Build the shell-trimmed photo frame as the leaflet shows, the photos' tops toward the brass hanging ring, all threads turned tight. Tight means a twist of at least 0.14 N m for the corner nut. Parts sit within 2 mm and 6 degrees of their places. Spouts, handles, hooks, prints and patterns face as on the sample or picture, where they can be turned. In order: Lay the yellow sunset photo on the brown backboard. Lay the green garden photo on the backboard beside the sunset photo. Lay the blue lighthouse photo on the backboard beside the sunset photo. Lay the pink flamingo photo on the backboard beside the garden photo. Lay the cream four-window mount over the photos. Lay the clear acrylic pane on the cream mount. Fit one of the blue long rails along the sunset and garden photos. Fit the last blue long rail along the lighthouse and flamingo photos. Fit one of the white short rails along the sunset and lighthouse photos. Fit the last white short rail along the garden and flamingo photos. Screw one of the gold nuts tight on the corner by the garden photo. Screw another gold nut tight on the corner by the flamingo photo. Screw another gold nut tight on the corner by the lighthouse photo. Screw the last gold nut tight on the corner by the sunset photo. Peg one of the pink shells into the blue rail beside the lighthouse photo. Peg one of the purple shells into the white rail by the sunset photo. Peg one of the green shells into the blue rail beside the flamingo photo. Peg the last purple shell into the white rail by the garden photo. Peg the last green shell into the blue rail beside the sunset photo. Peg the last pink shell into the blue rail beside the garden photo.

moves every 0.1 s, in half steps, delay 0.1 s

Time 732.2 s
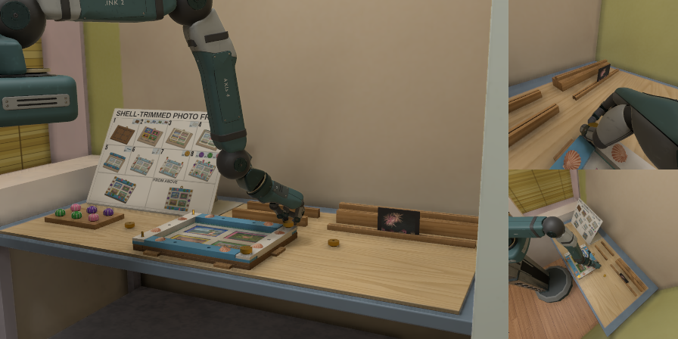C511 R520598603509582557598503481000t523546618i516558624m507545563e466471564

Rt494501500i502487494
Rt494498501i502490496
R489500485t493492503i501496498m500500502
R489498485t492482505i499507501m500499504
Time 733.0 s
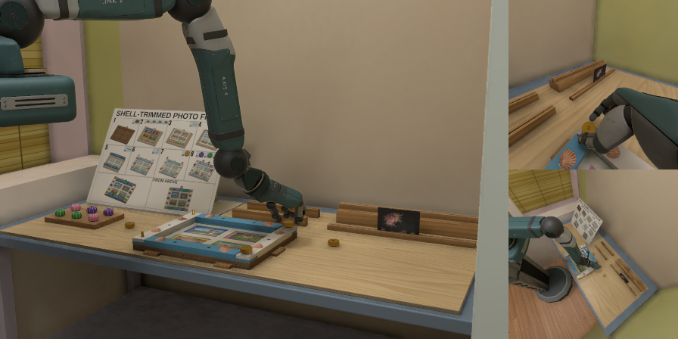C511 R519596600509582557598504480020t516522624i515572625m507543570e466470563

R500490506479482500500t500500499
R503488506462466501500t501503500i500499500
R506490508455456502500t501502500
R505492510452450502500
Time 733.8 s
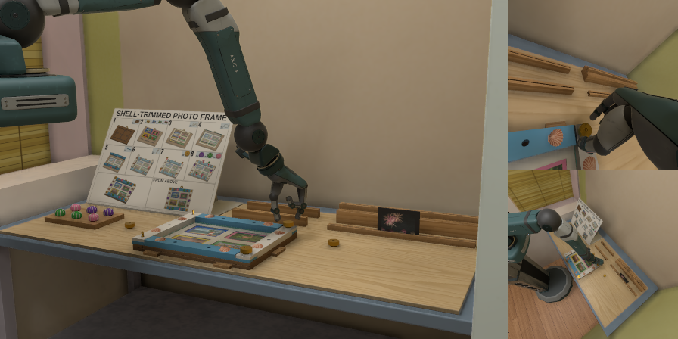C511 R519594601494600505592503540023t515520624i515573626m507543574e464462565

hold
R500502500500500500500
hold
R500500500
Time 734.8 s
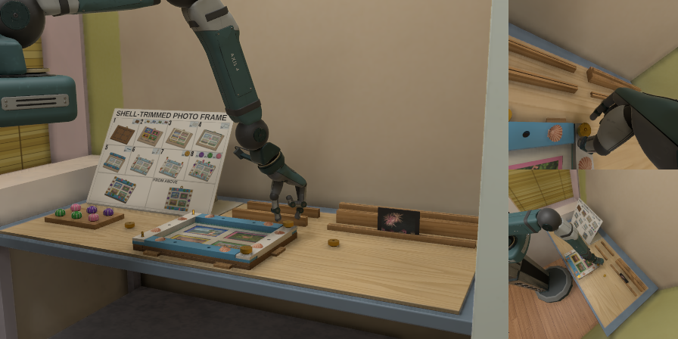C511 R518594601495600502590504543023t515520624i515573626m507543574e463461566

hold
R500500500497494497500t501502500i501496499
R500502500493486493500t501508499i501490498m500500498
R499504501487476491500t500503499i500496499m499500500
R499504504484470488500t501508499i501493499m500500498
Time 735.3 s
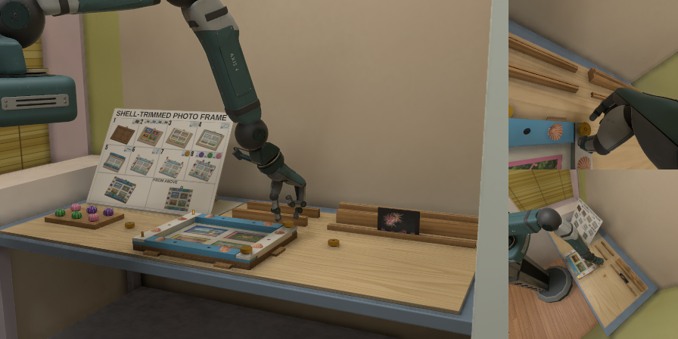C511 R519594601498600499587503549015t516525624i516567624m507543573e463462566

R499504504482466487500t499497501i499505501m500500501
R497504503482466487500
R496504502482468487500
R496504502484472488500t500498500
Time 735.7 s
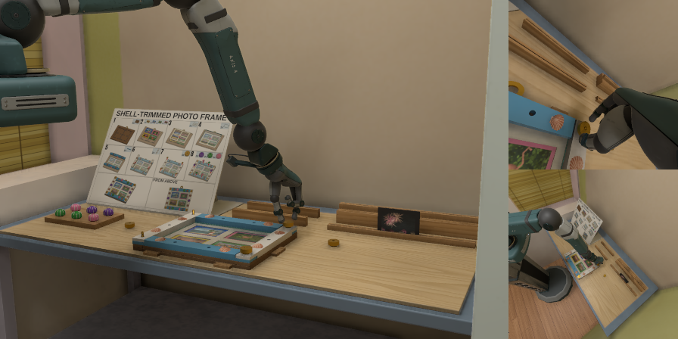C511 R519595601509599486573503568018t515523624i515570625m506543574e462462567

R499506501490480491500
R499506501494486492500
R499506501495488493500
R497506500494490495500
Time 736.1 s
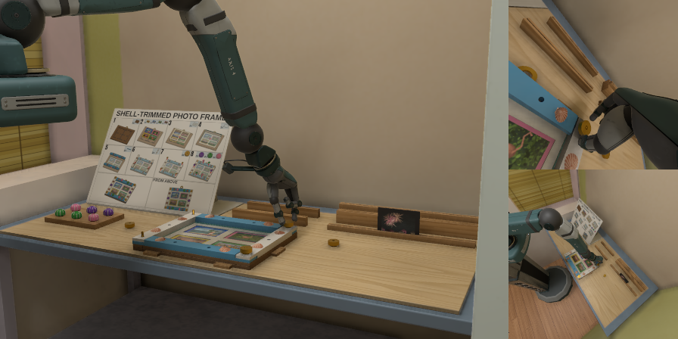C511 R519596601518597481563503577020t515522624i515571625m506543574e462464568

R500508500495490493500
R499508499495490493500
R497508500495490493500
R499504501496492496500
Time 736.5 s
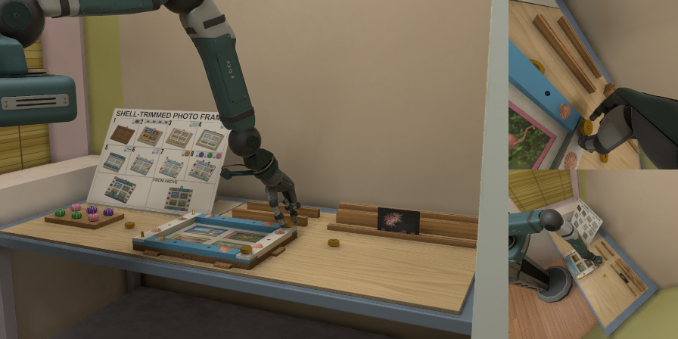C511 R519598601524595479558503582020t515522624i515571625m506543574e462465569

R499502501497494497500
hold
hold
hold
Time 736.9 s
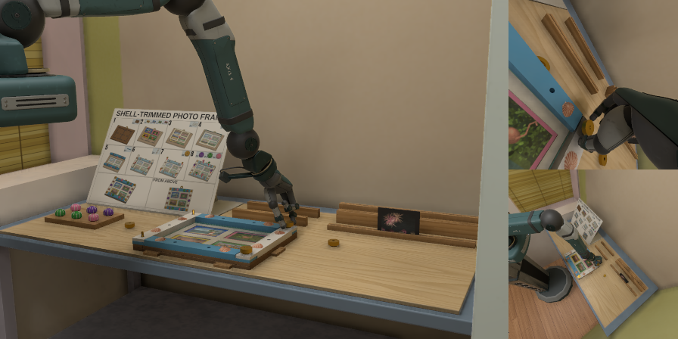C511 R518598601526594478555504584020t515522624i515571625m506543574e462465569

Rt500505500i500495500
hold
Rt500505500i500495500
R501500499501504501500t500504500i500495500
R504500498511520512500t500504500i500495500
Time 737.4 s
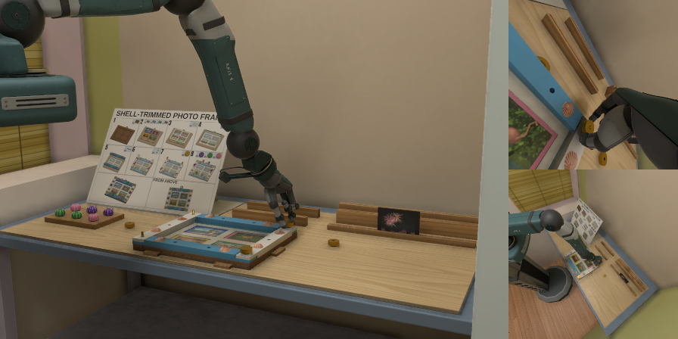C511 R518598601526594479556504583012t515527624i515566626m506543574e462465569

R506498497520540523500t500506498i501494498
R507498495525550526500t502518494i503482494m500500498
R507498495527552524500t504529489i505472488m500500497
R505498494527552521500t505531487i506470486m500500497
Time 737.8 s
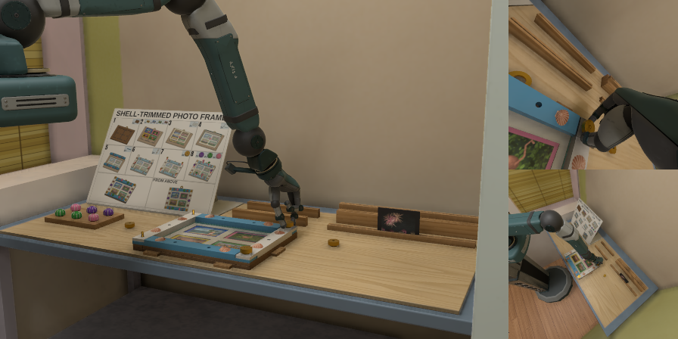C511 R519598601505599490578503562009t513529624i516563625m507543572e463465567

R504500493529552518500t506532487i505470486m500500497
R502500491532552515500m500500497
R502500489533552514500t510533487m500500497
R502500489535552512500t512531488i505472488m500500497
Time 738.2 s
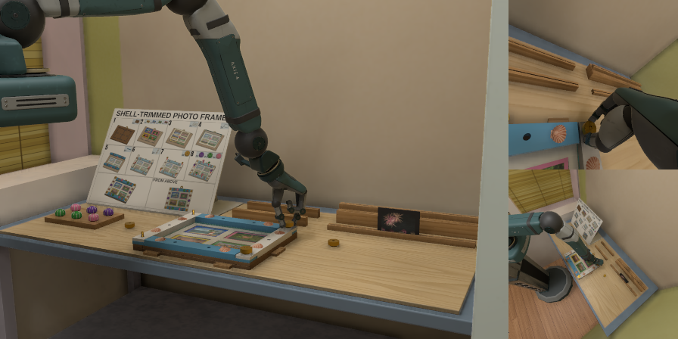C511 R519598602493599512595503531008t507530623i516562625m507543568e464466565

R501502487536550508500t514528489i504474489m500500497
R499502489523532504500t516527490i503476490m500500497
R501500493510514501500t518524492i501477491m500500497
Ri501476490m500501498
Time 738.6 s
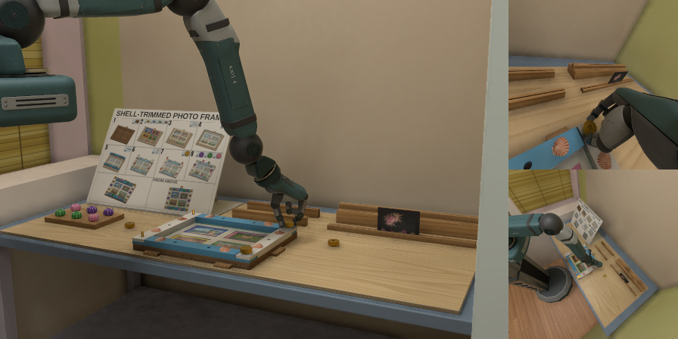C511 R519598601494595530600503508007t505531622i517563625m507544565e465466564

Rt520523493i502478491m500501498
R503500497503504500500t519520493m500501499
R500502497518520500500t517523492i497475489
R498504493533536500500t519524491i500476490
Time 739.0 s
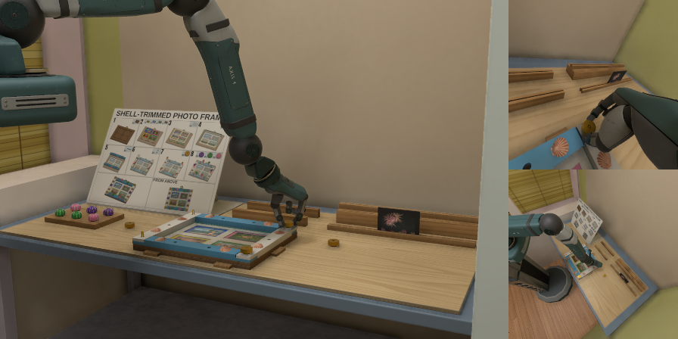C511 R519598601495595532600503506008t510531623i518563625m507545563e465466564

R498502496527528500500t516523491i501478491
Rt516522492
Rt515519494i503482494
R503502506501502499500
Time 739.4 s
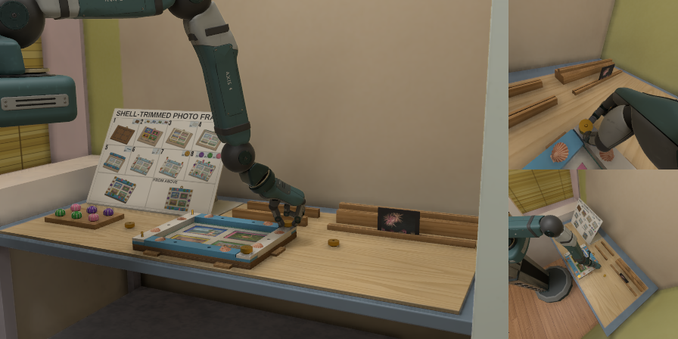C511 R518598600501589546600504491007t511532623i515563625m507545563e466468564

hold
hold
R502502507500500500500t511513496i502486496
Rt504504499i501495499
Rt500499500i500501500
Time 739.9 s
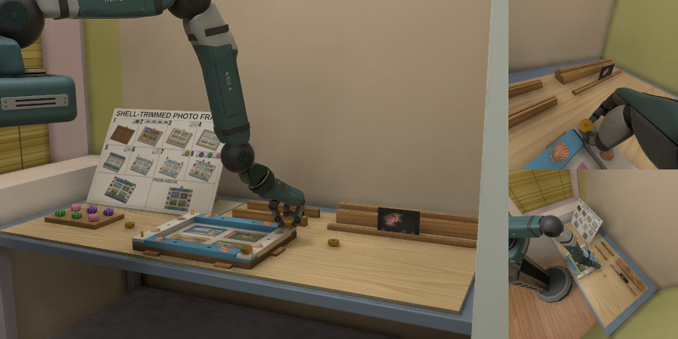C511 R518598600501589546599504491007t511532623i515564625m507545563e466468564

R503502506t501497500i500502499
R504502501t502494501i500504500
Rt505488502i500508500m500499505
Rt507487501i500507500m500498507
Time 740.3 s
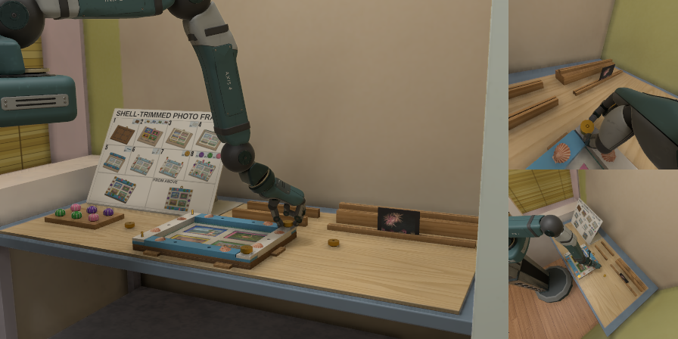C511 R519598600501589546599504491016t511526624i515570625m507544564e466468564

Rt505492501i500503500m500498507
Rt504495501m500500506
R500500500t500501500
Rm499501503
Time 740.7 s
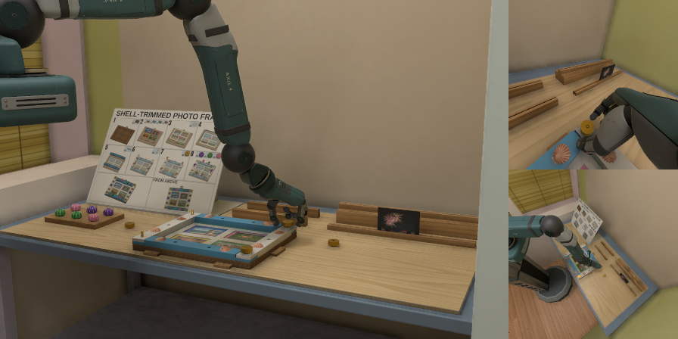C511 R519598600501589546599504491025t516518625i515573625m507543573e466468564

hold
Rm500500501
Rt500501500
R500496500
R500480500
R500460500
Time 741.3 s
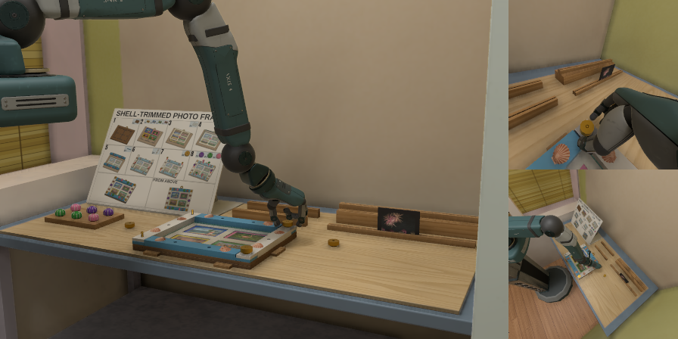C511 R519598600501589546599504491023t515520624i515573625m506543574e466468564

R501442499
R504436498497496497500
R515458495487486494500
R525486490475474489500
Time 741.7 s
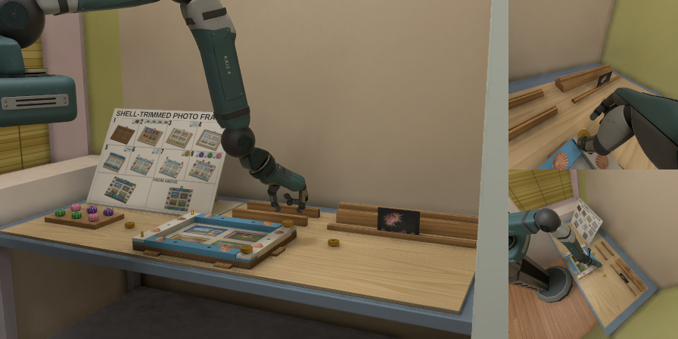C511 R519586600502589545600502492023t515520624i515573625m506543574e464457562

R533504487470468486500
R535510485468466485500
R535512485468464485500
R535514485467464483500
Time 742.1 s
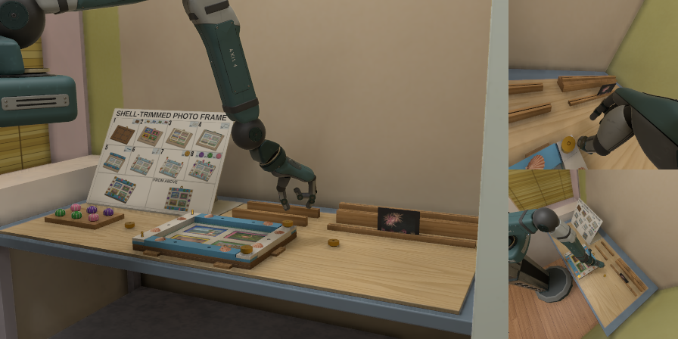C511 R526587597503597525599493516023t515520624i515573625m506543574e465459560

R533514484467464486500
R533514484467464486500
R533514484467464486500
R533514484468464485500
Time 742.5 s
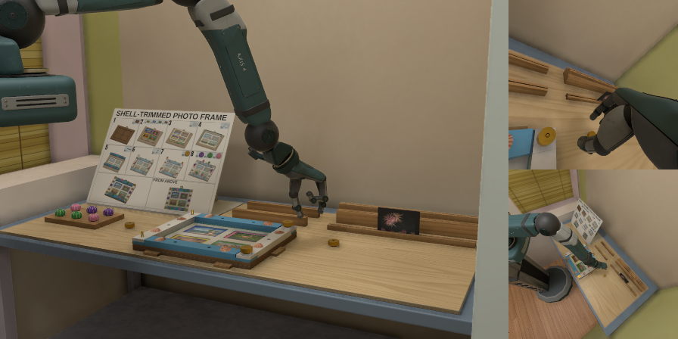C511 R533591593510599503590490543023t515520624i515573625m506543574e467463559

R533514484468464485500
R530516484467464486500
R530514484468466487500
R528518484471468487500
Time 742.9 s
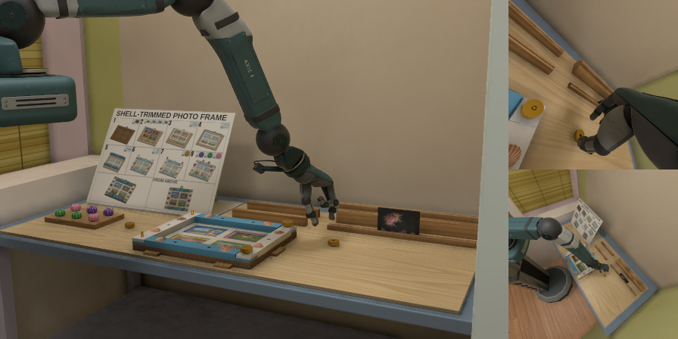C511 R540593589522596483575494566023t515520624i515573625m506543574e468469558

R519528491480478490500
R510540495488488495500
R504528498
R501510499
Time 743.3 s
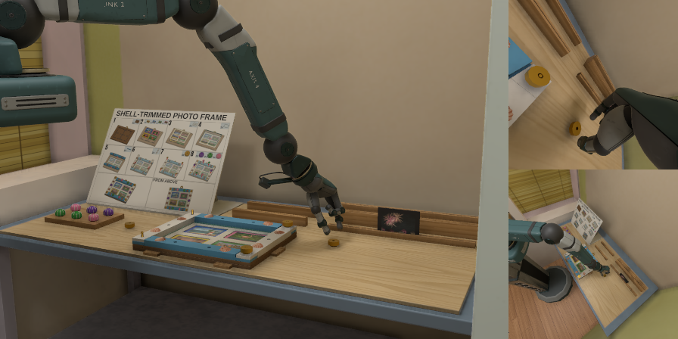C511 R544600587530592475565500576023t515520624i515573625m506543574e469476558

R500500500
hold
R499500501500500500500
hold
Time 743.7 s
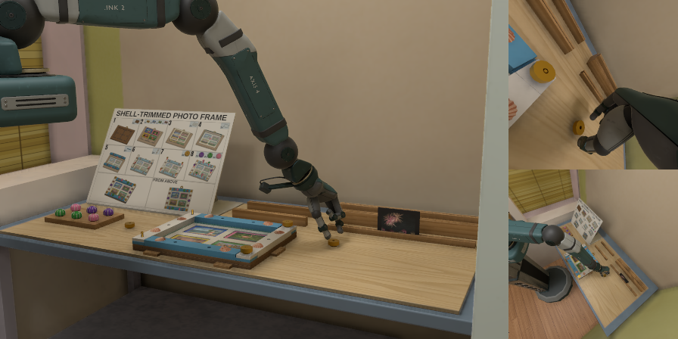C511 R544600587530592475565500576023t515520624i515573625m506543574e469476558

R500504500
R500516500
R500526500
R500528500
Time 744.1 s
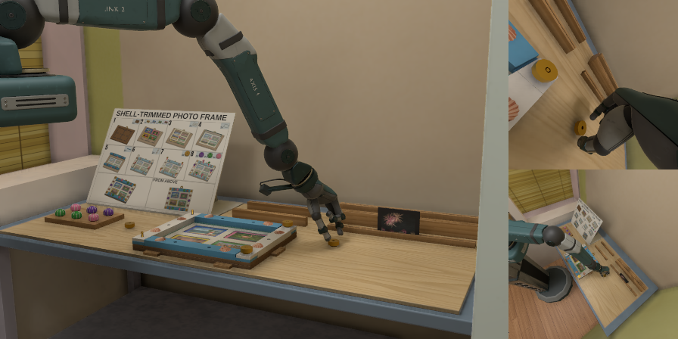C511 R544602587530592475565500576023t515520624i515573625m506543574e469477558

R500520500
hold
hold
hold
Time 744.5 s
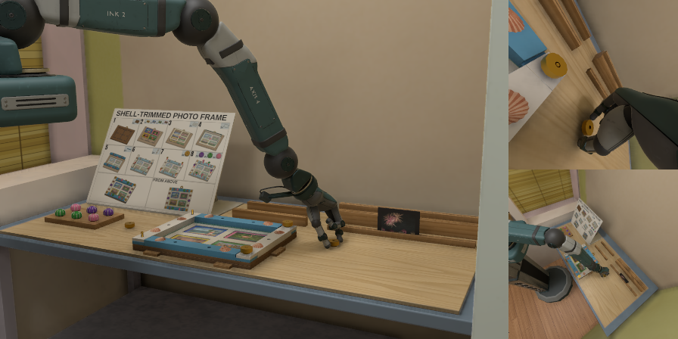C511 R544605587530592475565500576023t515520624i515573625m506543574e469481558

Rt500504500i500495500
R500500500
Rt500504500i500495500
Rt500504500i500495500
Ri500494500
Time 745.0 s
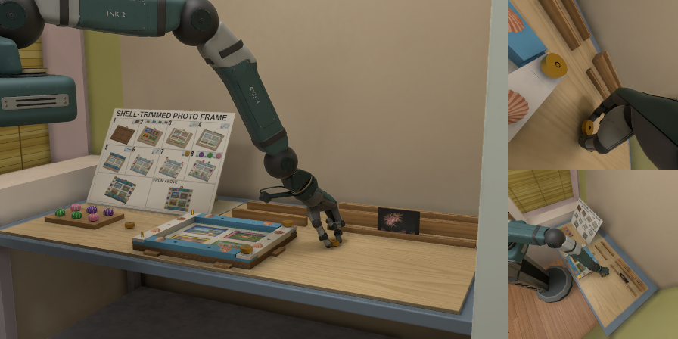C511 R544605587530592475565500576015t515525624i515567626m506543574e469481558

Rt500504500i500494500
Rt500504500i501493500
Rt500503499i501495498
Rt500508498i501491497m500500498
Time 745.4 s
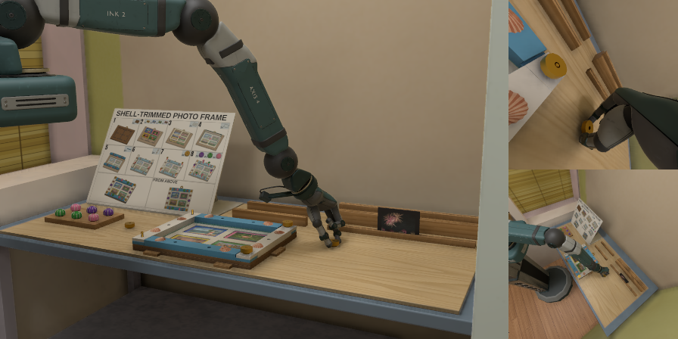C511 R544605587530592475565500576012t515526625i515564626m506543574e469481558

R500502500t501513496i502487495m500500497
Rm500500497
Rt502514497m500500497
Rt502512497i502490497m500500497
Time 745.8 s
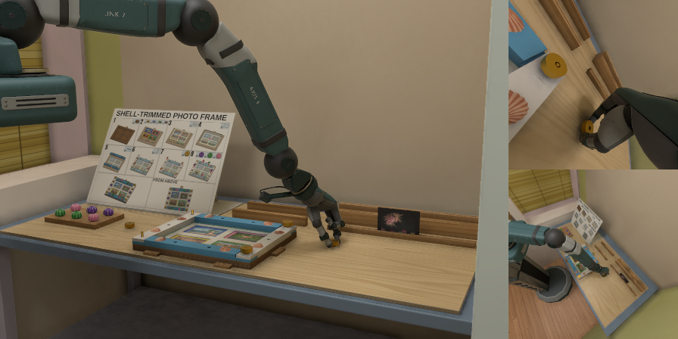C511 R544606587530592475565500576011t515527624i515562625m507543571e469481558

Rt501507499i501494499m500500497
Rt501506499i500495499m500500497
R500496500t501507499i500494499m500500497
R500480500m500500497
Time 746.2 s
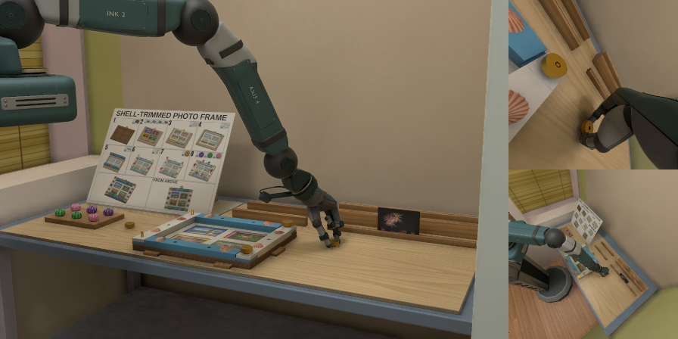C511 R544605587530592475565500576012t515527624i515563626m507544567e469481558

R494460503500498500500t501506499i501494499
R464450519500494500500i501494498m500501499
R432450536500490500500
R406458550500484500500t501507498
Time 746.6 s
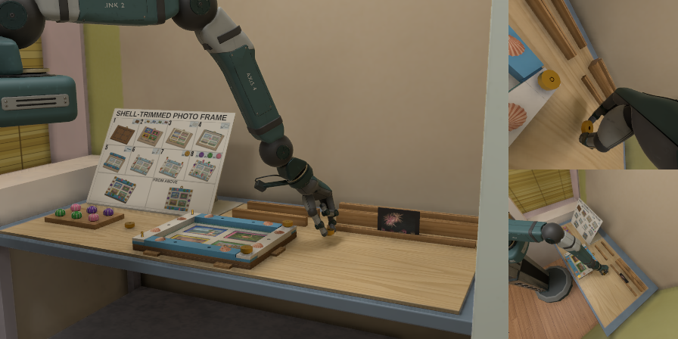C511 R537596590531592476562499579012t515527624i515563625m507544565e467470560

R394466558499482501500t501509498i501492498m500500499
R386474561499480501500t501510498i501491498
R381480563500478500500t501511497i501490497
R381484563500478500500t502512497i502488496m500501499
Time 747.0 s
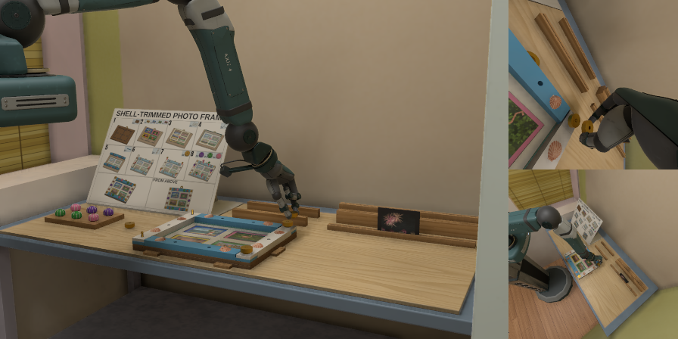C511 R518591601534592480552500586011t515527624i515563626m507544564e462460567

R383488564499476501500t501513497i502487496
R383490564499476501500
R382490566501474501500
R380494564501474501500
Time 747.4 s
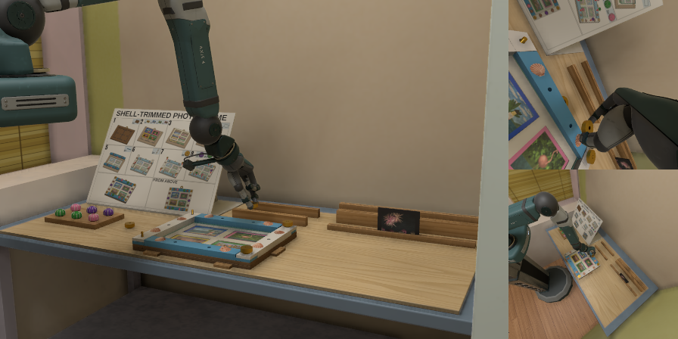C511 R491588615537592487534500594011t515527624i515563625m507545563e450453580

R380498564500472500500
R380504564500472500500
R384508563501472501500
R401514553500476503500
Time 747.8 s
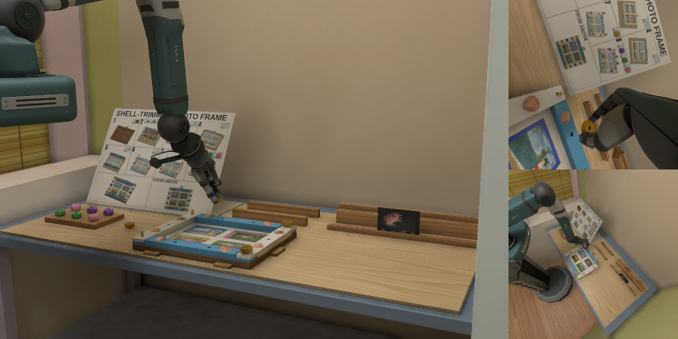C511 R468588628539592495515499599011t515527624i515563625m507545563e438452590

R423518541500482500500
R454522524500490500500t502512497i502489497m500500499
R479524511t501508498i501493498
R493516505t501506499i500495499m500499500
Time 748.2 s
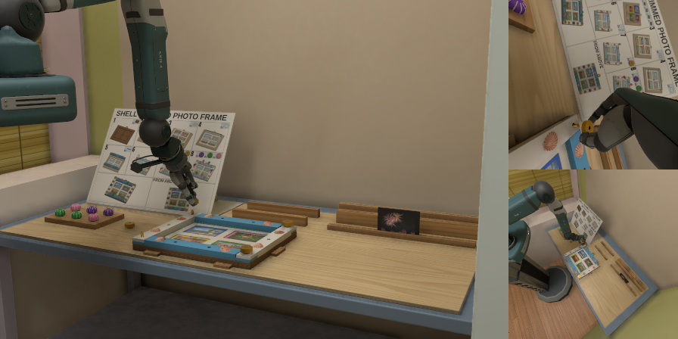C511 R457592633539592498506500600012t515527624i515563625m507545563e432454595

R497506503500500500500m500499502
Ri501494499
hold
hold
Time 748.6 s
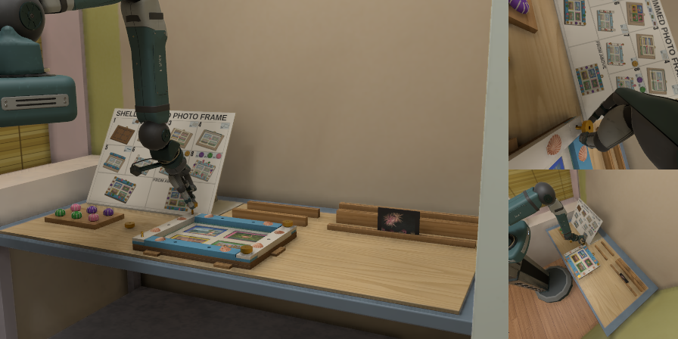C511 R457593634539592498506500600012t515527625i515564626m507544564e432456596

hold
R499500499
R499504499
R499508499500500500500
R500508500
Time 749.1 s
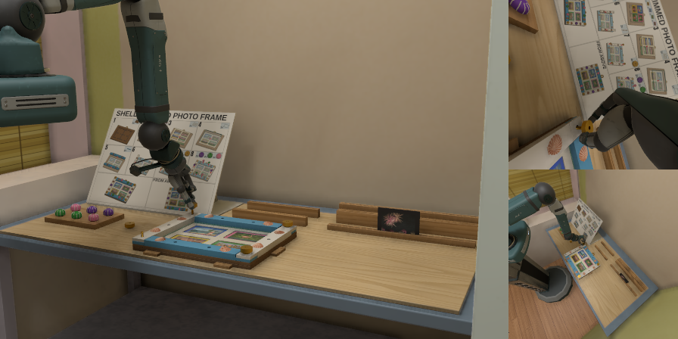C511 R457594634539592498506500600012t515527625i515564626m507544564e432457596

R500506500
R500506500
hold
R500502500
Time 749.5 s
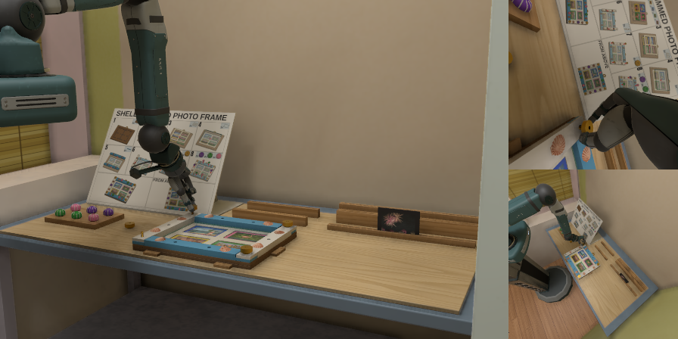C511 R456596634539592498506500600012t515527625i515564626m507544564e432458596

hold
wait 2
R501504499
R501506499
R500506500
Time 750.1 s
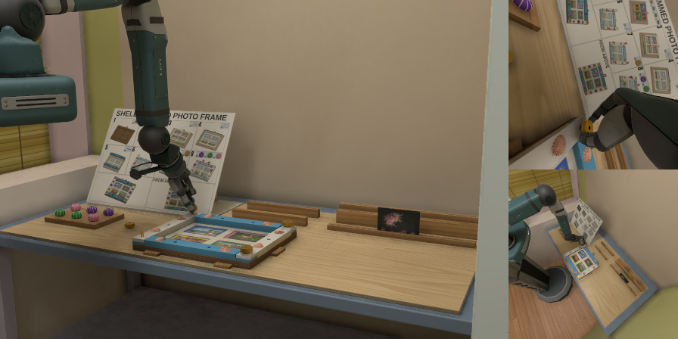C511 R457596634539592498506500600012t515527625i515564626m507544564e432459596

R501504501502504504500
R504502501504524520500
R507500501506546538500
R508498500512560546500
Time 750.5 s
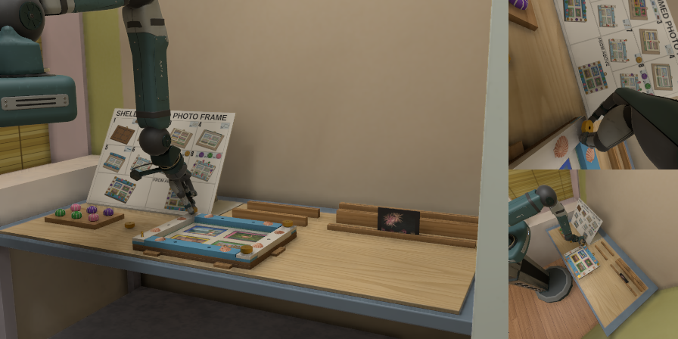C511 R457597634530595496517499599011t515527625i515563626m507544564e433459596

R510500498516562542500
R508500497520562540500
R507500495522558536500
R504500496515538522500
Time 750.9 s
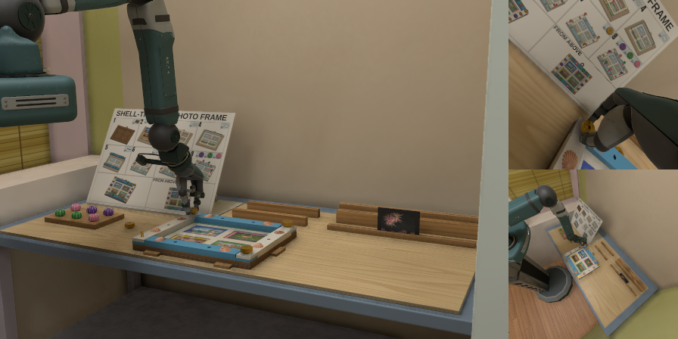C511 R457597634499600502558499582011t515527625i515563626m507544564e436458594

hold
hold
R500500500
R503500497t501504499i500495499
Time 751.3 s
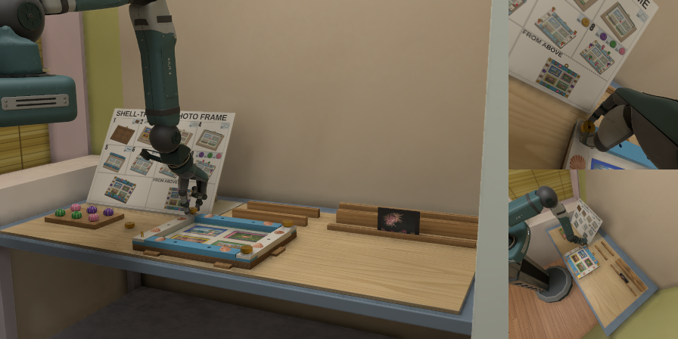C511 R457597634493599507566499575011t515528624i515563626m507544564e436458594

R508498483493498499500t500501500i500498500
R511496467486496501500t500499500i500501500
R496496456483492501500t499496500i500502499
R478496459483488501500t499494500i500504499
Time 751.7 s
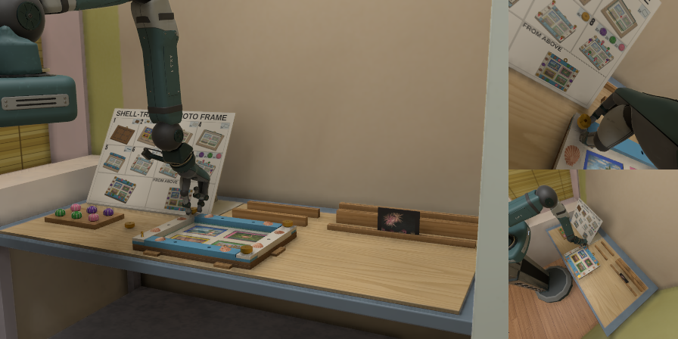C511 R458597628493600500564505577014t515527624i515567626m507544564e438456592

R460496472483482501500t500492500i501510499m500498503
R454496494483478501500i500509500m500498504
R463498518489480501500i501507500m499499507
R478500537496488502500t500499500m499501506
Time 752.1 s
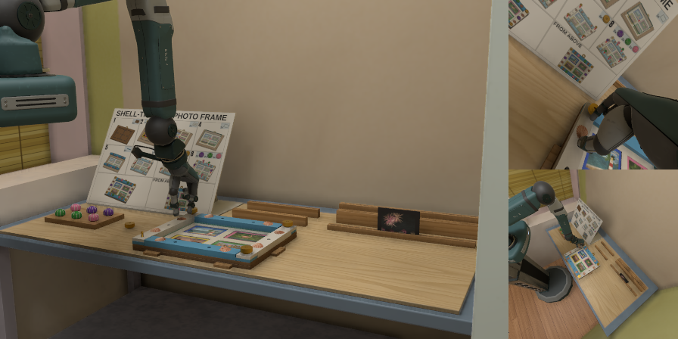C511 R450596625493599488553514583023t515519624i515571625m507542569e434453593

R501500547i500507500m500501505
R522502541
R537502522500504500500i499507500
R541500502500508500500
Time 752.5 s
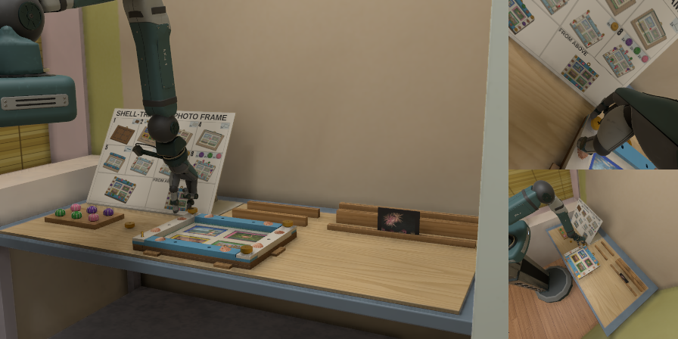C511 R453596632493599488552514584027t515519624i516578625m507543574e434455594

R535498483501510499500i499501500
R521500468501508499500i499498501
R501500460i500496500
R482500463500502500500i500495500
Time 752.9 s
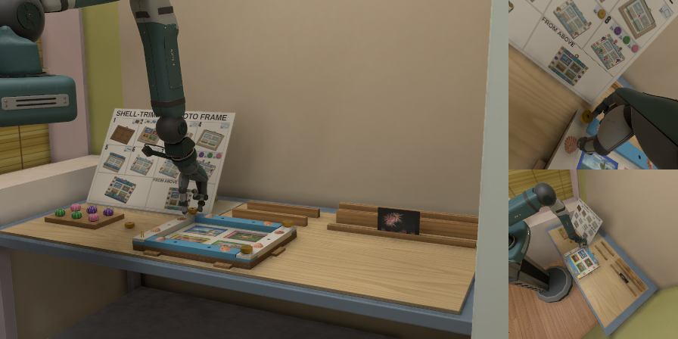C511 R458596628492599489557514581027t515519624i515578626m507543574e437454592

R465500476500496500500
R456500495500492500500i501496500
R463502520500490500500i501498500
R478502539499492501500i501500500
